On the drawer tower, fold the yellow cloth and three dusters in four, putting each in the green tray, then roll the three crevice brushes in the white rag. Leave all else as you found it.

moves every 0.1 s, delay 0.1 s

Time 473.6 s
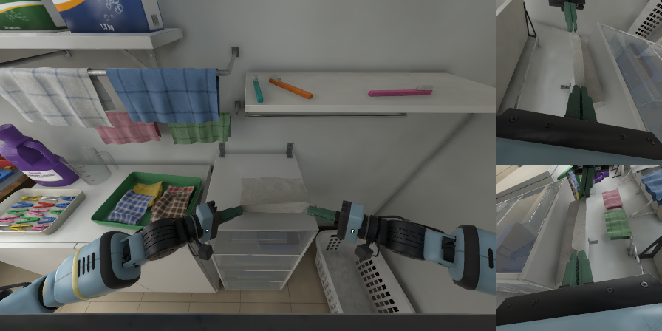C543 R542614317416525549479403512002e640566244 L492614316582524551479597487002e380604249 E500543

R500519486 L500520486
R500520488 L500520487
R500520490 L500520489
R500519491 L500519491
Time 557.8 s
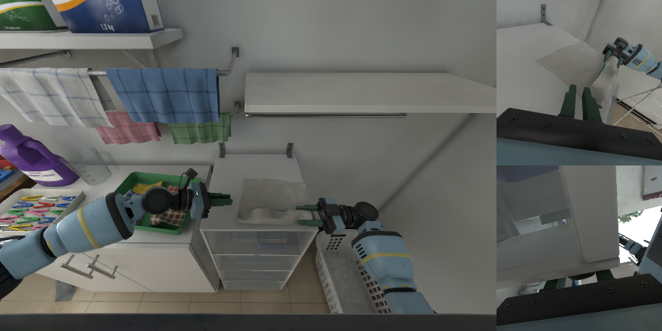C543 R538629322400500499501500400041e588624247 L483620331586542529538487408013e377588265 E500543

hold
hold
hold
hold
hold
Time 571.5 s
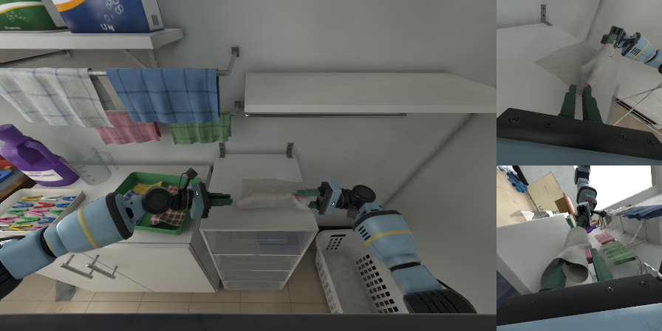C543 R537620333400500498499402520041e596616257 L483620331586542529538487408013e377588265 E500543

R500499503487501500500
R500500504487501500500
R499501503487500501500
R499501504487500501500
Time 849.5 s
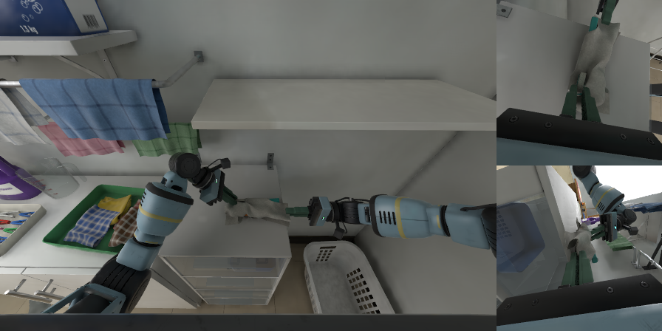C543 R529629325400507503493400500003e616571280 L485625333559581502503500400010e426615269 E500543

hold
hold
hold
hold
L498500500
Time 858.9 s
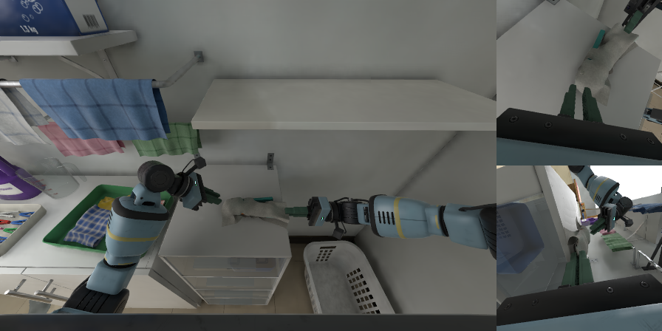C543 R528629325400506502494400500003e616571280 L471620331559577522536500407015e416620259 E500543

L491500499501511497500
L491501499500511497508
L491501499500511497500
L491501499501511497506
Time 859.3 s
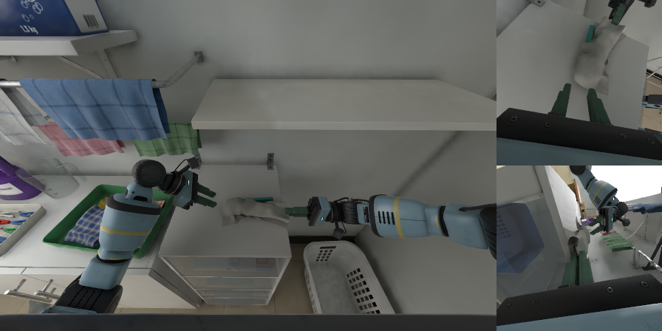C543 R528629325400506502494400500003e616571280 L468621331566574513520499402030e412618260 E500543

L491502499501510497500
L492502499501509497504
L493501499500508498500
L495501499500506499500
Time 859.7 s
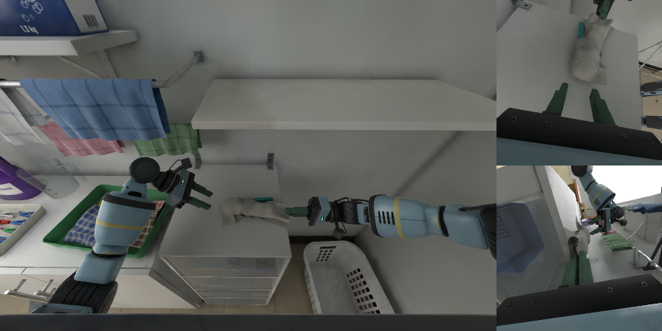C543 R528629325400506502494400500003e616571280 L464621330570571504505500400040e410616261 E500543

hold
L499501500
hold
hold
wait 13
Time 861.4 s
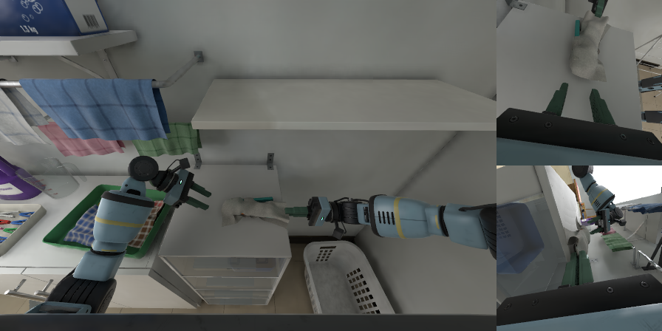C543 R528629325400506502494400500003e616571280 L463622330570571501501500400040e409616262 E500543

hold
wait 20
L503500501500500501500e497497503
L506501502500500504500e494494506
L509503503500500506500e494492509
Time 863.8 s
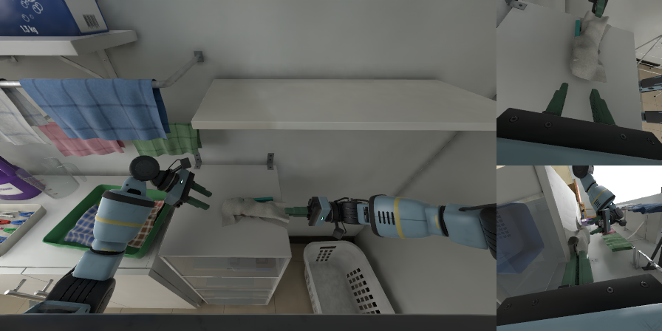C543 R528629325400506502494400500003e616571280 L464622330570572501501500400040e408615262 E500543

L512504503500500508500e500493510
L513507502500500509500e506495510
L514508501500501509500
L514511501500501507500
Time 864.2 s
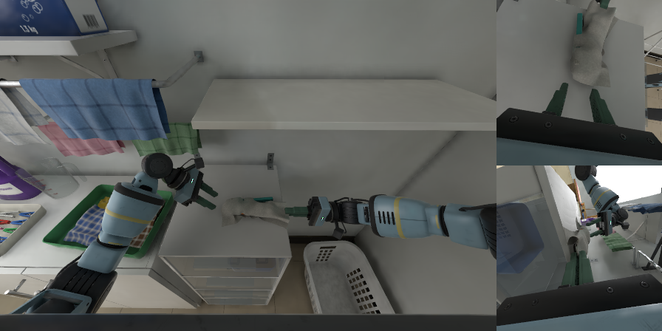C543 R528629325400506502494400500003e616571280 L469624331560580500501500400040e408612267 E500543

L513511501501500504500
L509510500
L506508499
L503505500
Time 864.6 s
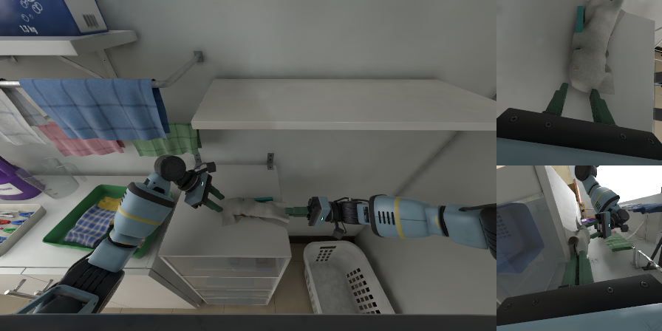C543 R528629325400506502494400500003e616571280 L474628332556583501501500400040e411613268 E500543

hold
hold
hold
L501501500
L501502500
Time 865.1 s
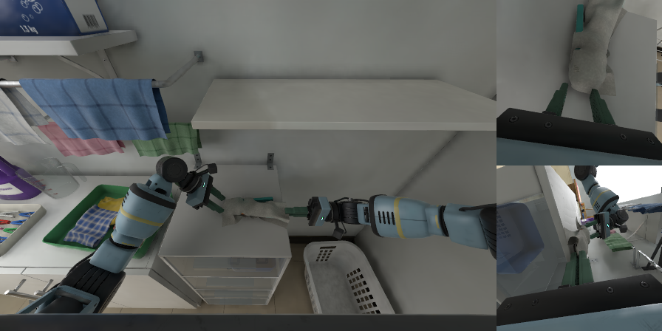C543 R528629325400506502494400500003e616571280 L474629332556583501501501400040e412613268 E500543

L500503500
L500503500
L500504500
L500504500
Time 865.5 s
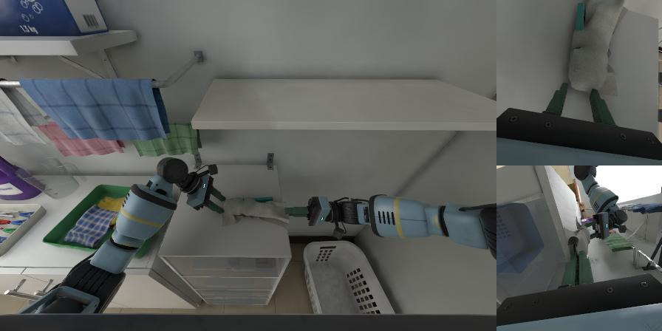C543 R528629325400506502494400500003e616571280 L474630332556583501501501400040e412613267 E500543

hold
hold
L500503500499500501495
hold
hold
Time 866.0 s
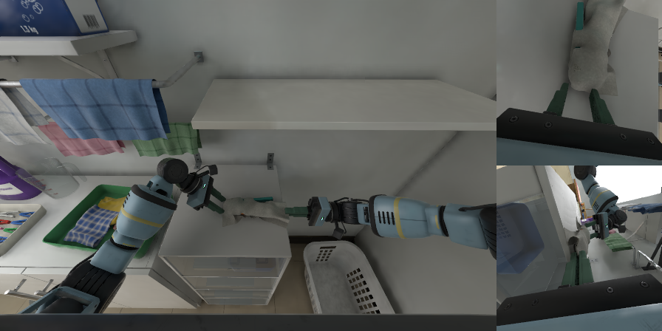C543 R528629325400506502494400500003e616571280 L474631332556583500501500400036e412613268 E500543

hold
L500503501500500500495
hold
L500503501500500500497
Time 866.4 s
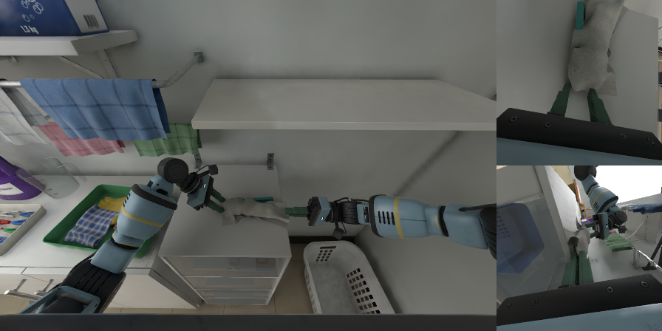C543 R528629325400506502494400500003e616571280 L474631332556583500500500400031e412613268 E500543

hold
L500503500500500501494
hold
hold
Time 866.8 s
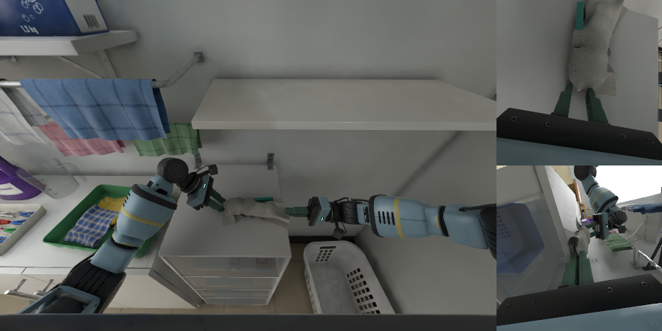C543 R528629325400506502494400500003e616571280 L474631332556583500500500400024e412613268 E500543

hold
L500503500500500500494
hold
hold
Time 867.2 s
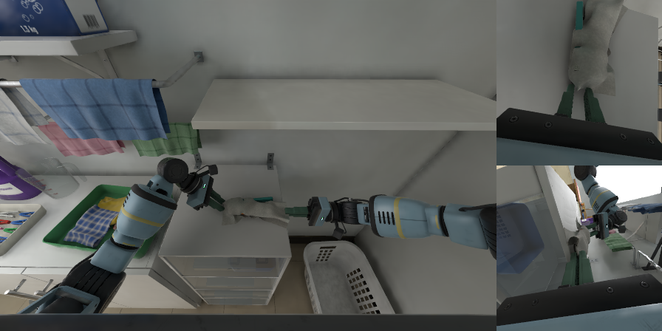C543 R528629325400506502494400500003e616571280 L474631332556583500500500400019e412613268 E500543

hold
L500503501500499500494
hold
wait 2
L500502500500500501493
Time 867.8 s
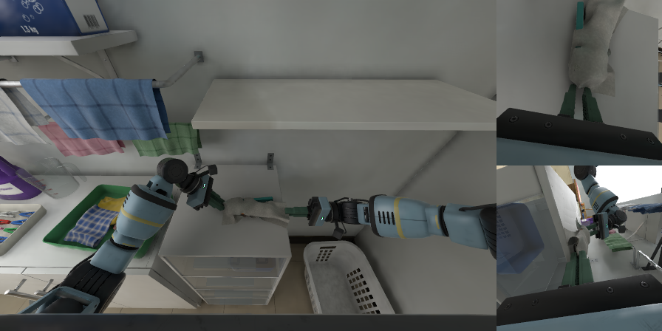C543 R528629325400506502494400500003e616571280 L474631332556583500501500400014e412613267 E500543

L500503500500500501493
L501503500500500500495
L501502500
hold
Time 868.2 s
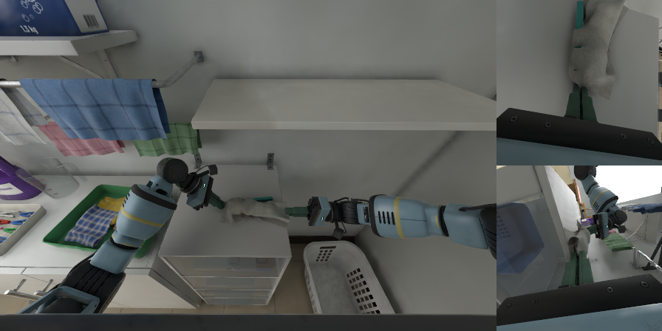C543 R528629325400506502494400500003e616571280 L474631332556583500501500400002e412613267 E500543

L501503500
hold
hold
hold
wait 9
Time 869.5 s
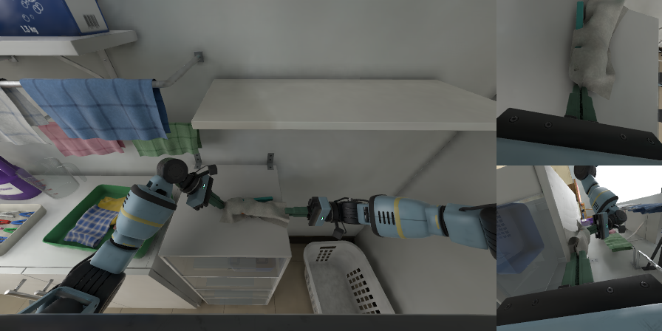C543 R528629325400506502494400500003e616571280 L474631332556583500501500400002e412613267 E500543

hold
R502498500500500500511
R504496500500500500513
R512499501
R520501502
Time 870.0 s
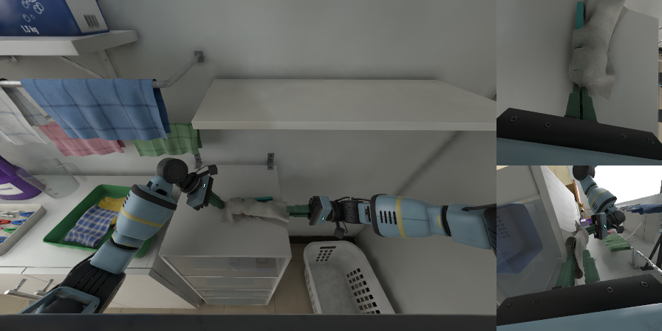C543 R529628325400506502494400500016e617571280 L474631332557582500501500400002e412613267 E500543

R518499503503499500500
R513499503506499500500
R508500504510498500500
R506501505513498500503
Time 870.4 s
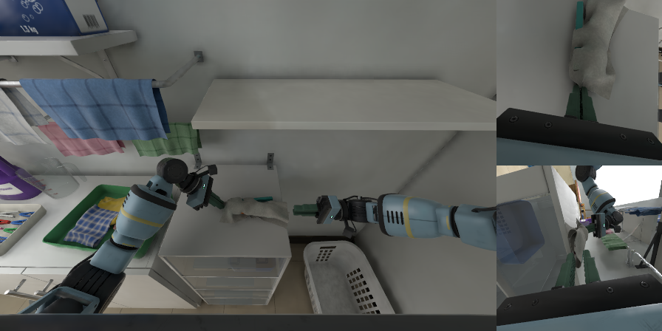C543 R536628326400506502494400494016e619570278 L474631332556583500501500400002e412613267 E500543

R503500506515498500500
R503500506515498500500
R502500507515497500500
R503500507514497499500
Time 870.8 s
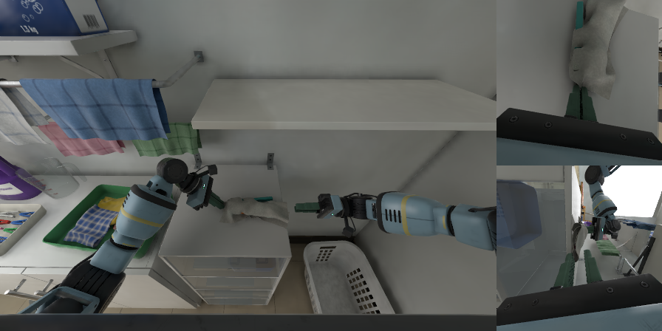C543 R538628329400505500495404472019e618572278 L474631332556583500501500400002e412613267 E500543

R502500508514497499500
R502500508515498500500
R501501508515498500503
R501500508514498500500
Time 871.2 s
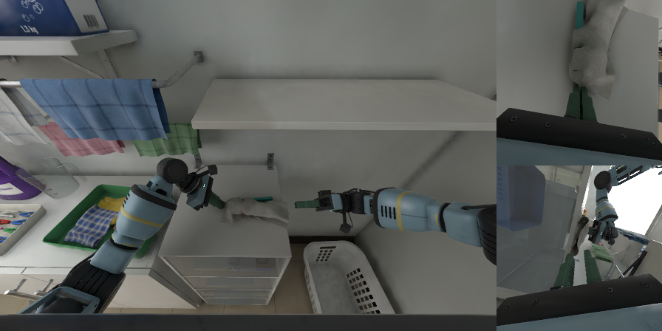C543 R539628332400506497496413451019e616573280 L474631332556583500501500400002e412613267 E500543

R501499508514497500500
R501500507515497500500
R500500507515498500500
R500501506514498500500
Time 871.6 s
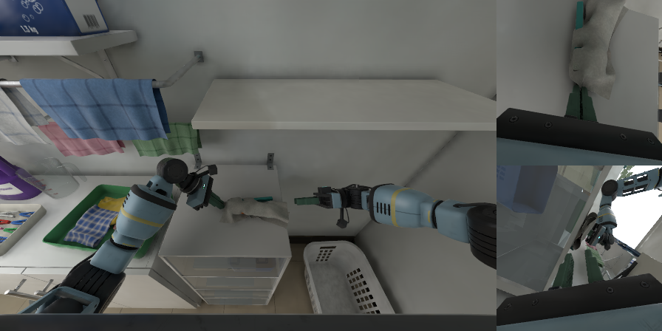C543 R539627335400507494499426433022e613575281 L474631332556583500501500400002e412613267 E500543

R500500506514498501500
R499501507514497501500e491502506
R498500507514497501500e490502507
R498500508515498501500
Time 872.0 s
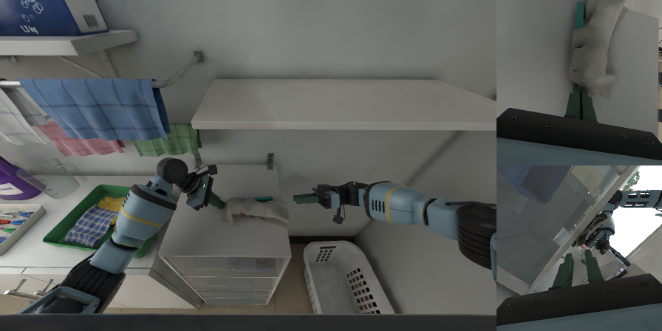C543 R539627338401507492503441419022e610576283 L474631332556583500501500400002e412613267 E500543

R498501507515498501500
R498501507514497501500
R497500506514497502500
R496500506514498502503
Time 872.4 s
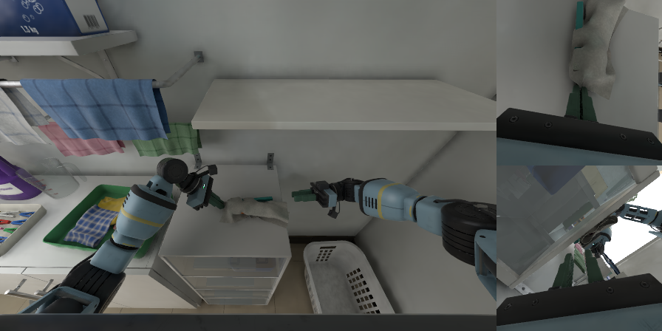C543 R538628341401506489507461408022e606578285 L474631332556583500501500400002e412613267 E500543

R496501506515498501500
R496501506515497501500
R495501504514497501500
R494501503514498501500
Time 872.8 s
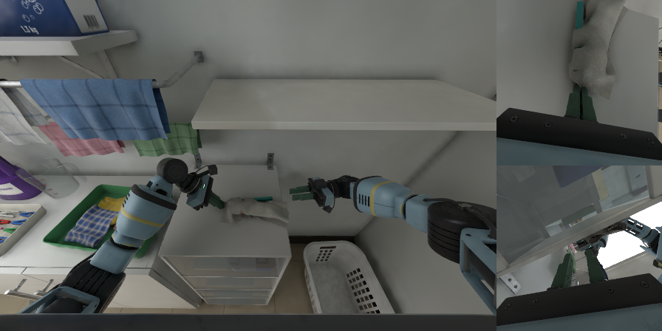C543 R536628343401506487512482402025e602581287 L474631332556583500501500400002e412613267 E500543

R494500502513498501500
R493501501511498501500
R489501500
R484501499
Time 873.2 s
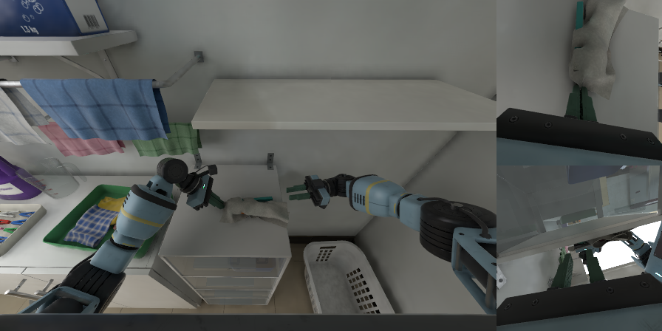C543 R533628343401507485515500401025e599582288 L474631332556583500501500400002e412613267 E500543

R479501498500500500500
R479502498
R482502498
R487501498
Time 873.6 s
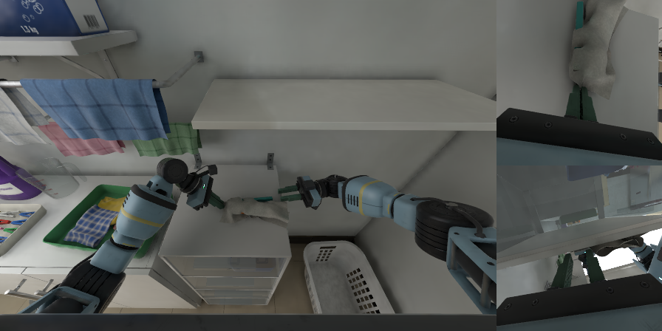C543 R524628342401507485515500401025e598582289 L474631332556583500501500400002e412613267 E500543

R493501499
hold
hold
R500500500
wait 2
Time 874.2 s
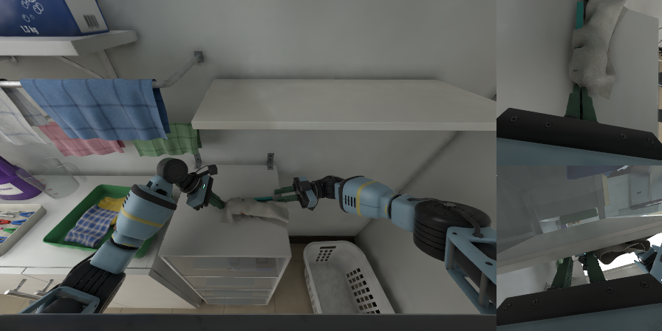C543 R522629342401507485515500401025e597583289 L474631332556583500501500400002e412613267 E500543

R498500499
R496501498
R494501497
R492501497e499498502
R490500498
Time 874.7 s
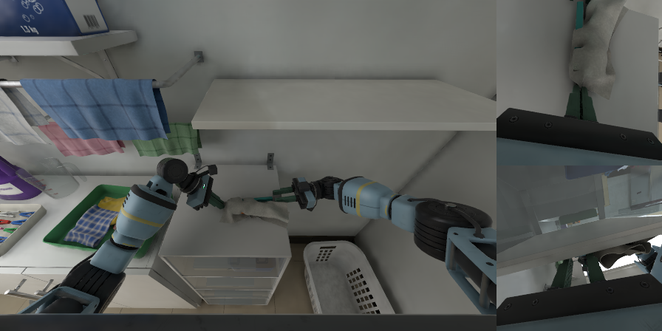C543 R520629341401507485515500401025e597583289 L474631332556583500501500400002e412613267 E500543

R488500499
R488501499
R489501499
R491501500
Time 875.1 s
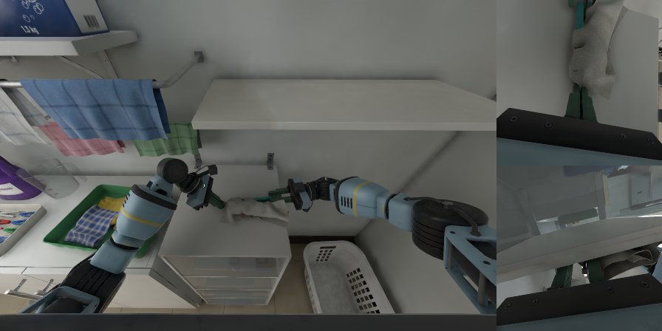C543 R515629340401507485515500401025e596582289 L474631332556583500501500400002e412613267 E500543

R493500500
R496500500
hold
hold
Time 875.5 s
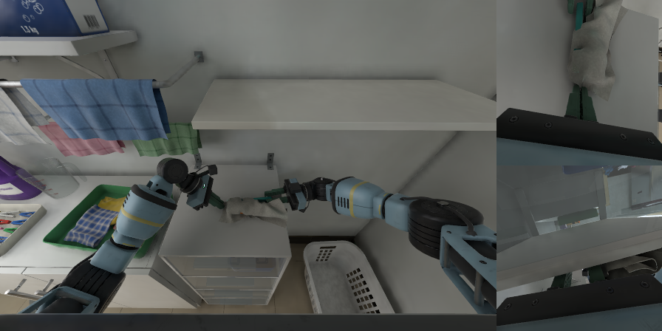C543 R512629339401507485515500401025e595583290 L474631332556583500501500400002e412613267 E500543

hold
hold
R501501501
hold
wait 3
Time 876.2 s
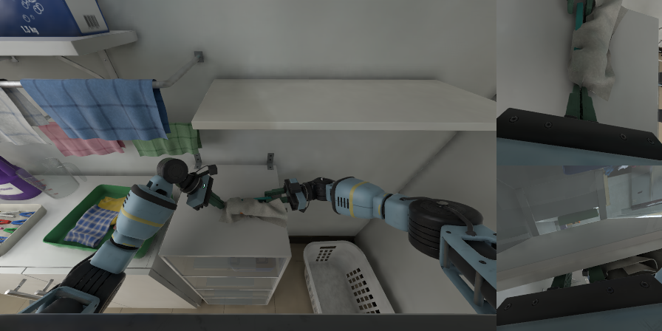C543 R512629340401507485515500401025e595583290 L474631332556583500501500400002e412613267 E500543

R500500501500500500475
hold
hold
hold
hold
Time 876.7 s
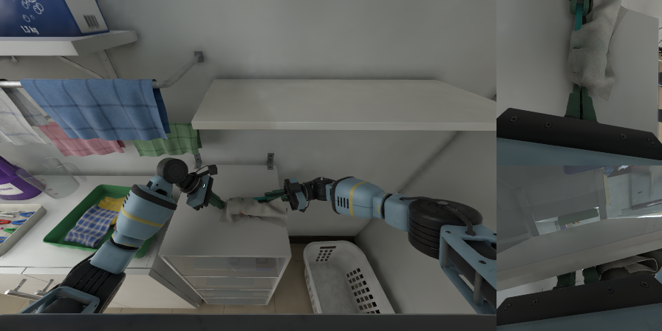C543 R512629340401507485515500401013e595583290 L474631332556583500501500400002e412613267 E500543

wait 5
L500502500
R500499501 L500500500
R500498502 L498499500
R500497502 L497499500
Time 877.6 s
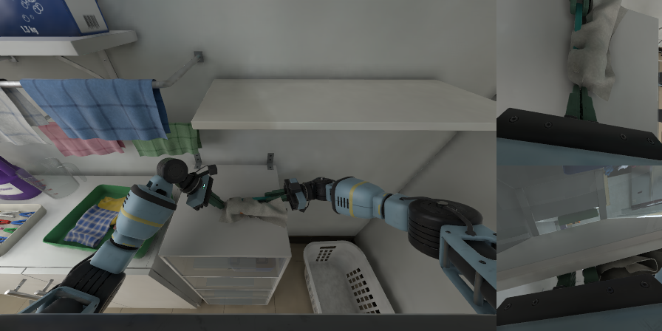C543 R512629340401507485515500401013e595583290 L474631332556583500501500400002e412613267 E500543

R500498502 L495498500
R500499502 L494499499
R500499502500499501500 L494499499
R501498501 L494500499
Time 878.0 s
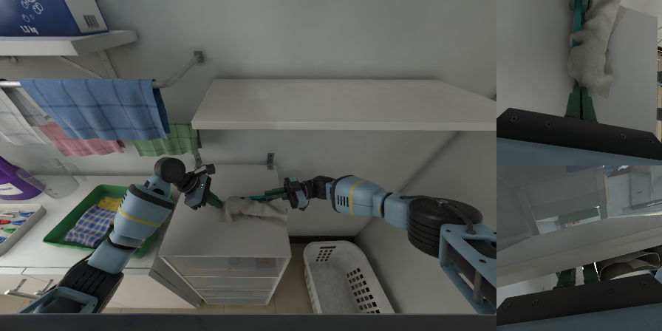C543 R512628341401507485515500401013e594582290 L472630331556583500501500400002e411613267 E500543

L493500499
R502499502500500500500 L493500498
L493501497
R503499503 L493501497
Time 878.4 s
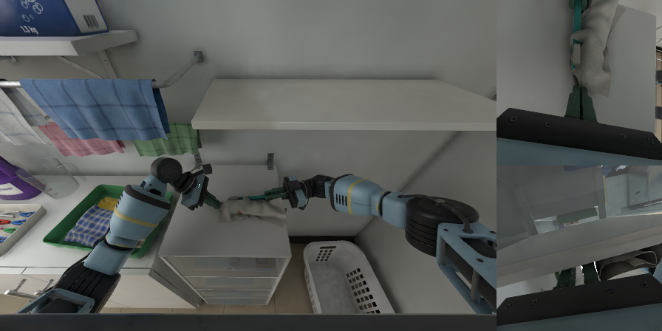C543 R512627341402507483517500401013e593582291 L470630331557582501501500400002e410613266 E500543

R500500500500500500500 L500500500500500500500
R502501500500501500500 L501501501
hold
hold
